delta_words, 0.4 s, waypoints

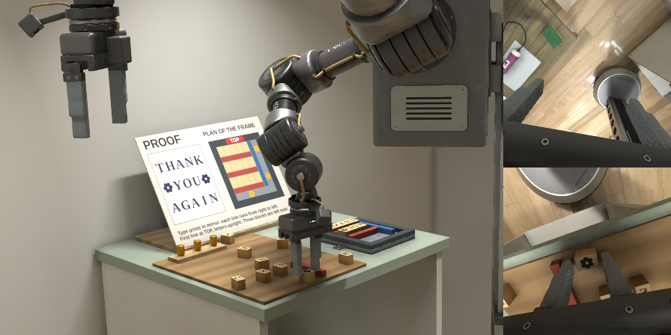R 92 581 1702, 0 100 0, -80 0 -59, 38. L -210 164 1119, 0 100 0, 26 0 97, 110. Camera 621, -1 21 98, 100 4 0

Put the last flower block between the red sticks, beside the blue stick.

R down 4 tipaway 0 close 38 L right 0
